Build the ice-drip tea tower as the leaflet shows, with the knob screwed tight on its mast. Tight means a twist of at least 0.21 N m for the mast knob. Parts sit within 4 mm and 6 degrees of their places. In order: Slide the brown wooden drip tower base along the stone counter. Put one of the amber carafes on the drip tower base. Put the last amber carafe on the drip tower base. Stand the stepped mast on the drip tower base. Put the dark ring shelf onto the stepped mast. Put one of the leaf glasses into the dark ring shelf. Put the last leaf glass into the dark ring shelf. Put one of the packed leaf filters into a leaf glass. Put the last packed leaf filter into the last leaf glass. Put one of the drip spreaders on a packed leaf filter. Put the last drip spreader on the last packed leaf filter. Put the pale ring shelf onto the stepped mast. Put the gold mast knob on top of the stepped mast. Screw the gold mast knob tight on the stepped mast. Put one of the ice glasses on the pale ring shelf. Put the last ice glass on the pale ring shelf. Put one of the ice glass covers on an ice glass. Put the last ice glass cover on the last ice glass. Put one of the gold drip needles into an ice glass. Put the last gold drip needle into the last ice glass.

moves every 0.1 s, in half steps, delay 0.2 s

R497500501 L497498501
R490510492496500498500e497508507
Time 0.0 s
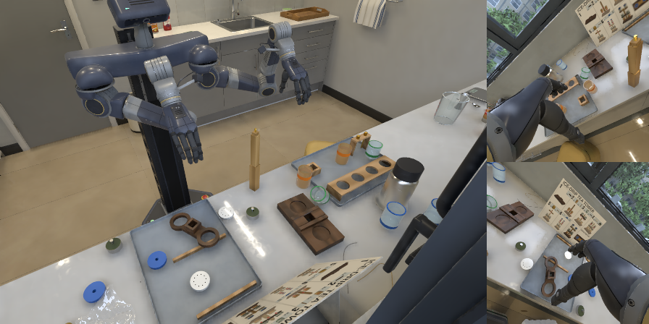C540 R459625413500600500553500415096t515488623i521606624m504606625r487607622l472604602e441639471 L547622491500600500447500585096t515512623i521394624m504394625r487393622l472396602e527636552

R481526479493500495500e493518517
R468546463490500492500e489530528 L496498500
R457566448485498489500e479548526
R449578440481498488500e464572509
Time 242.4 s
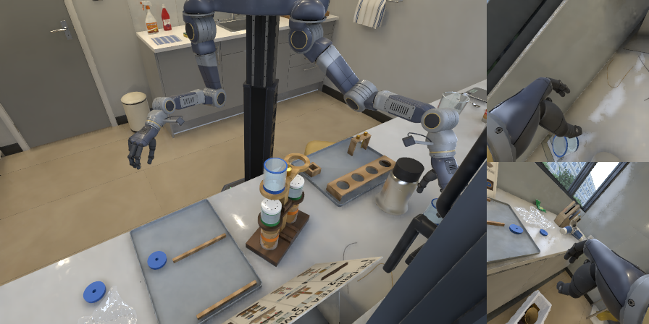C540 R406661439482591462462458417051t515514624i524580625m506579625r490540566l479539560e465647543 L644656381499600500479500598077t515499625i524407626m507407625r490460566l478461559e609615477

L594544556501488498500
L561526562499490497500
L528510557498494499500
L508502534e506514528
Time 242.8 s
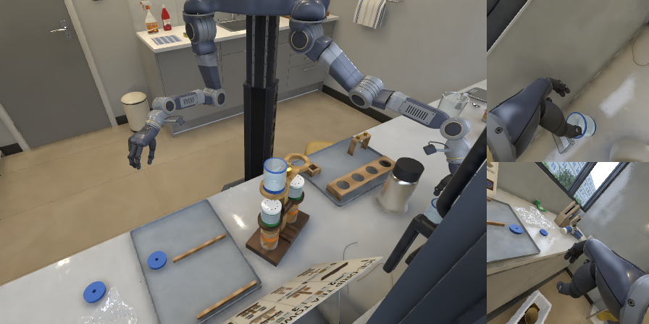C540 R407661439482591462462458417051t515514624i524580625m506579625r490540566l479539560e465647543 L664666392500600500471500596077t515499625i524407626m507407625r490460566l478461559e612612479

L500498511
hold
hold
hold
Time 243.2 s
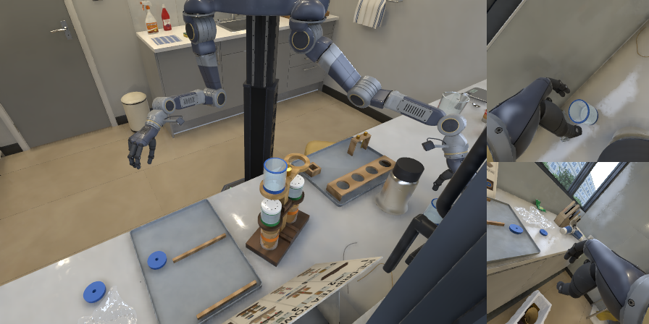C540 R406661439482591462462458417051t515514624i524580625m506579625r490540566l479539560e466647542 L666666396500600500470500595077t515499625i524407626m507407625r490460566l478461559e613614483

hold
L496496505
L496496505
hold
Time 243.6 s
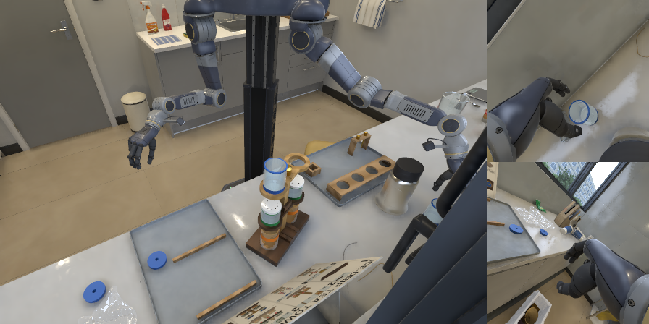C540 R406661439482591462462458417051t515514624i524580625m506579625r490540566l479539560e465647542 L665666395500600500470500596077t515499625i524407626m507407625r490460566l478461559e613614483

hold
L497514503
L495530502t500496500i500503500m500504500
L495538502501500498500t500489500i500511500m500512500
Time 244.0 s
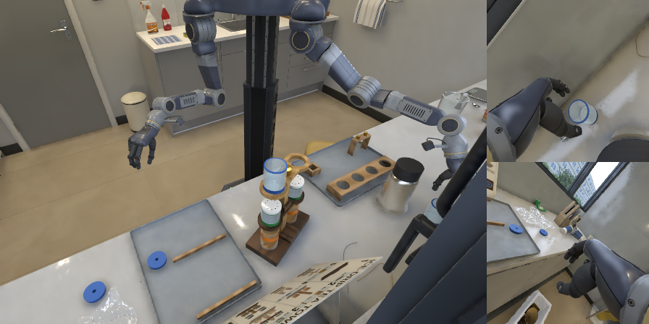C540 R406661439482591462462458417051t515514624i524580625m506579625r490540566l479539560e465647542 L665668396500600500470500596077t515499625i524407626m507407625r490460566l478461559e613615483

L498538504t500489500m500512500
L498536504t500489500i500510500m500512500
L497530503t500491500i500504500m500505500
L498518504t500502500i500505500m500499500
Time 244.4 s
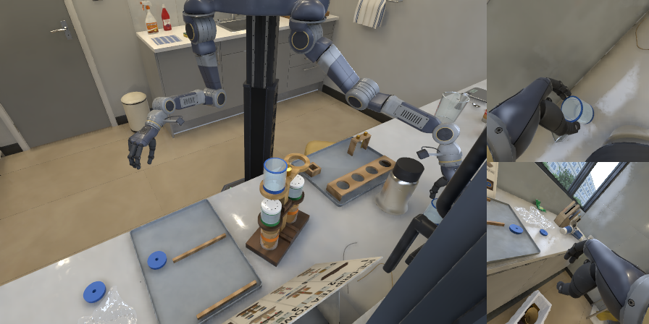C540 R406661439482591462462458417051t515514624i524580625m506579625r490540566l479539560e465647542 L665676396500600500470500596054t515488625i524418626m507420625r490460566l478461559e611616481

L498508504t501495499i500503499m500503499
Lt501486498i499507499m499508498r500500497l501500497
Lt502477497i499509499m499511498
Lt502479497r500500497
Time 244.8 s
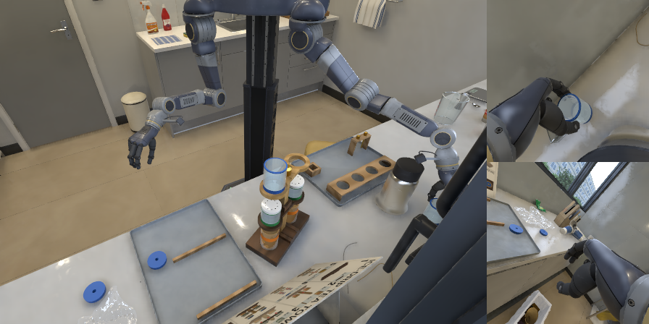C540 R406661439482591462462458417051t515514624i524580625m506579625r490540566l479539560e465647542 L665679396500600500470500596052t515488624i524420625m506421625r490460565l478461559e611616481

Lt502477497i499512499m500512498r500500497l501499498
L498494504l501499498
L498478504r500500497l500500498
L496458498r499500497l500500498
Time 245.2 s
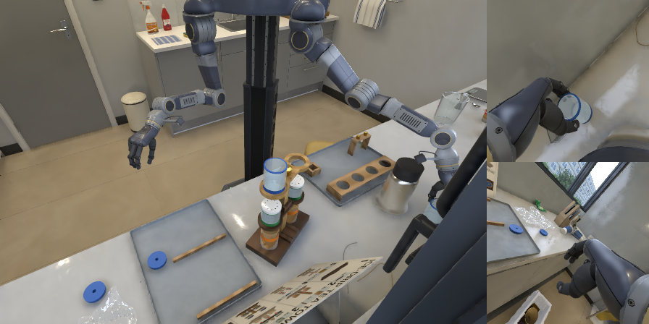C540 R406661439482591462462458417051t515514624i524580625m506579625r490540566l479539560e465647542 L665679396500600500470500596051t515487624i524420626m506422625r491460561l479460555e611616481

L478434485500504500500
L454418470499508502500t501477496m500511497r500499498l500499498
L431408463499512502500e503492497
L416408463500514500500e503492497
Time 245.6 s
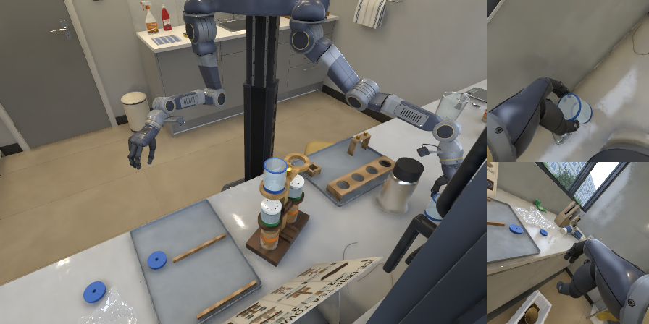C540 R407661439482591462462458417051t515514624i524580625m506579625r490540566l479539560e465647542 L660666392500600500473500596050t515487625i524420626m506422625r490460558l479460553e611616482

L401416472500516500500r499499499l500499499
L390430483499516502500
L380446496501516503500
L373458504501514503500r500499499l500500499
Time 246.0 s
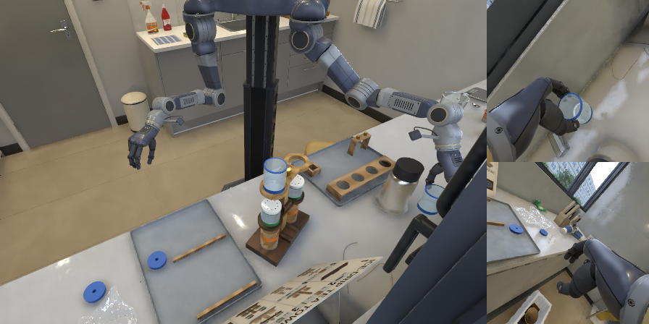C540 R406661439482591462462458417051t515514624i524580625m506579625r490540566l479539560e465647543 L639649386500600500484500599050t515487624i524420626m506423625r490458557l478458552e611617482

L371466509502514501500e481524505
L369470513502514501500e482520501
L367472512501514503500e480516496
L367474512501514503500e479512489
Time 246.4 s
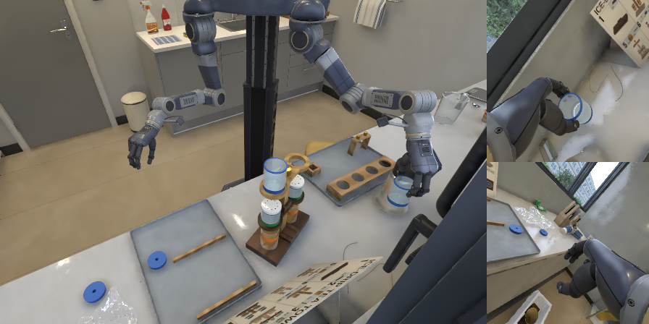C540 R406661439482591462462458417051t515514624i524580625m506579625r490540566l479539560e465647543 L611641388500600501495499600050t515487624i524420626m506423625r490458556l478458551e606622483

L374474513501514503500e479508483
L382474512499514502500e481504477
L405480510500510500500
L434486507502506501500
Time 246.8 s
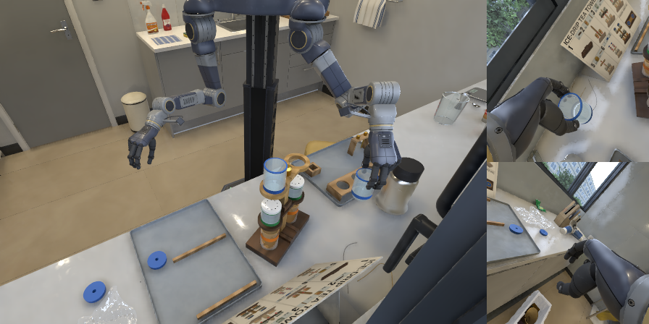C540 R406661439482591462462458417051t515514624i524580625m506579625r490540566l479539560e465647543 L584636390500600501505499600050t515487624i524420626m506423625r490458556l478458551e602624480

L467490506501504503500
hold
L498498504
hold
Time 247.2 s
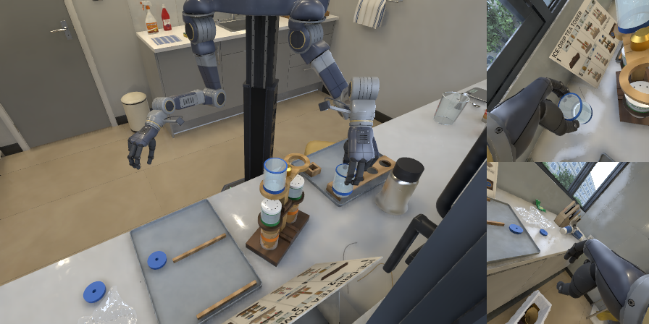C540 R406661439482591462462458417051t515514624i524580625m506579625r490540566l479539560e465647543 L575634391499600501508499600050t515487624i524420626m506423625r490458556l478458551e600624478

L499498502
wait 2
L499498502
hold
L499498502
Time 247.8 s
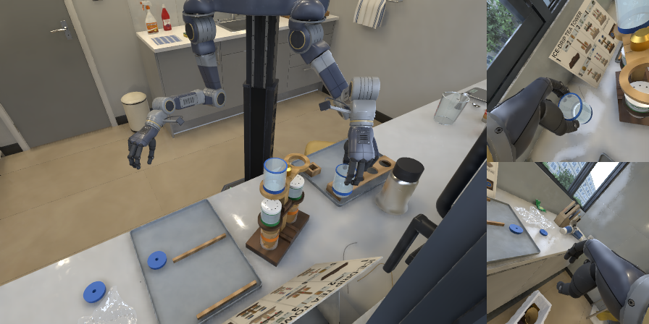C540 R406661439482591462462458417051t515514624i524580625m506579625r490540566l479539560e465647543 L575634391499600501508499600050t515487624i524420626m506423625r490458556l478458551e600625478

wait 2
B500498502
B501494509
B502487520
B503480531
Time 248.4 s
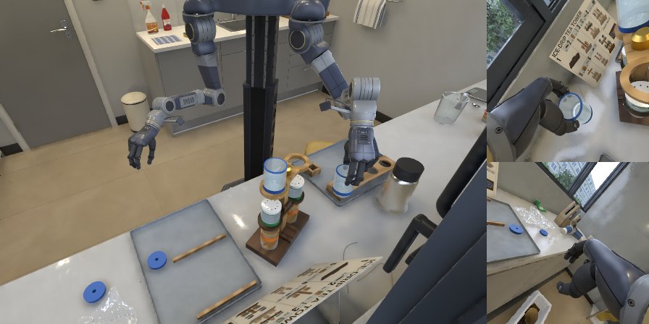C540 R407661438482591462463458417051t515514624i524580625m506579625r490540566l479539560e464647542 L576634392499600501507499600050t515487624i524420626m506423625r490458556l478458551e600624479

B504474541
B505468549
B506463557
B507459564
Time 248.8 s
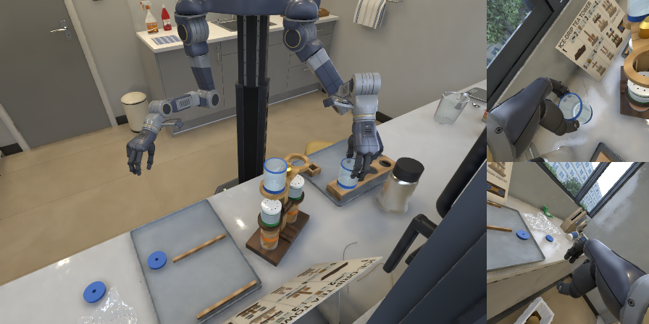C540 R409661428487591460473458413051t515514624i524580625m506579625r490540566l479539560e454647538 L583634402499600501495499600050t515487624i524420626m506423625r490458556l478458551e596624491

B508455570
B508452574
B509451577
B510450578
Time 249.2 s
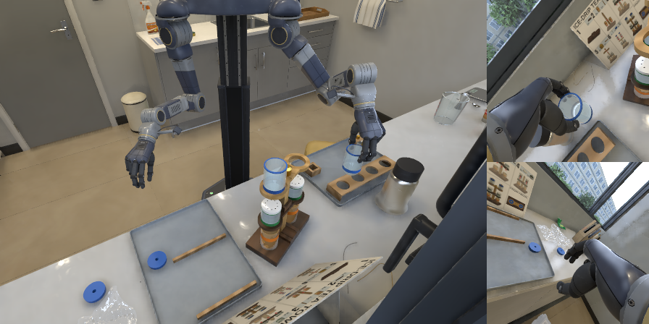C540 R417661410496591458492458410051t515514624i524580625m506579625r490540566l479539560e438647527 L592634421498600501474499597050t515487624i524420626m506423625r490458556l478458551e586624512

B509450578
B509451576
B509453573
B508456569
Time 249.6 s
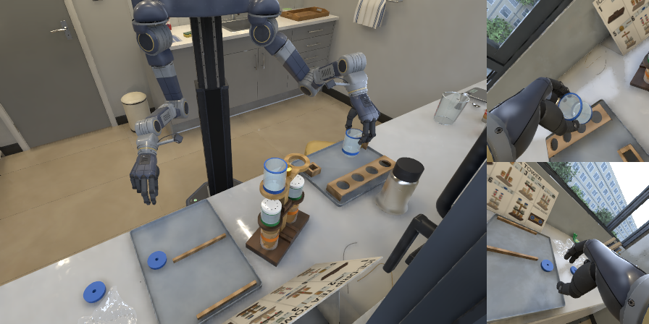C540 R430661393506591459514458410051t515514624i524580625m506579625r490540566l479539560e423647512 L597634445498600500452499588050t515487624i524420626m506423625r490458556l478458551e570624532

B507459564
B506464557
B505469548
B504475539
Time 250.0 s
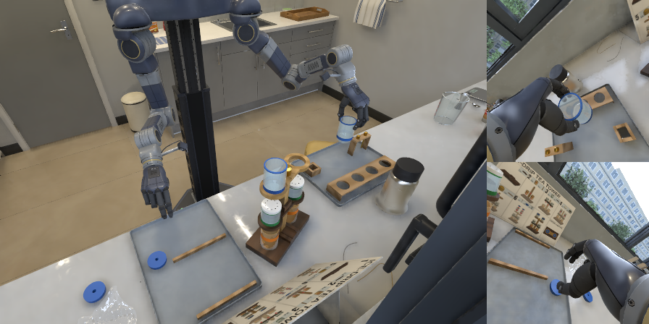C540 R443661381514591461531458415051t515514624i524580625m506579625r490540566l479539560e413647496 L597634465498600500436499577050t515487624i524420626m506423625r490458556l478458551e554625545

B503481529
B501488519
B500494509
hold
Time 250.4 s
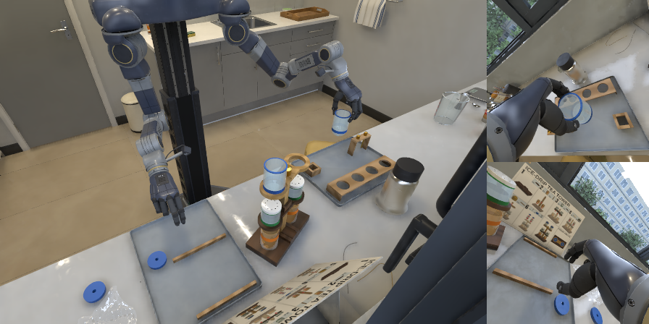C540 R450662376518591462539458418051t515514624i524580625m506579625r490540566l479539560e409647488 L595634474498600500429499570050t515487624i524420626m506423625r490458556l478458551e545625550

hold
hold
hold
hold
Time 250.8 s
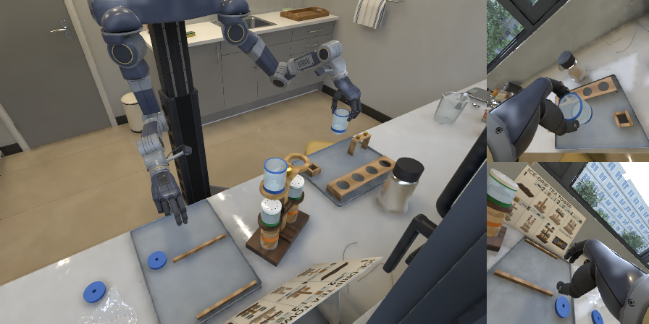C540 R451661376518591462539458418051t515514624i524580625m506579625r490540566l479539560e409647488 L596634475498600500429499570050t515487624i524420626m506423625r490458556l478458551e545625550

hold
hold
hold
L483484482500504500500
L466470458500506500500
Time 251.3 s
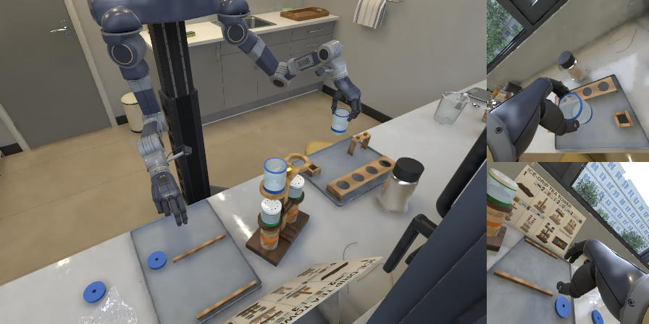C540 R451661376518591462539458418051t515514624i524580625m506579625r490540566l479539560e409647488 L596634475498600500429499570050t515487624i524420626m506423625r490458556l478458551e545625550

L448454433500510500500
L437442418500514500500
L429436410500514500500i498512498m501510497r500499500e538454435
L428434407500514500500e536448428
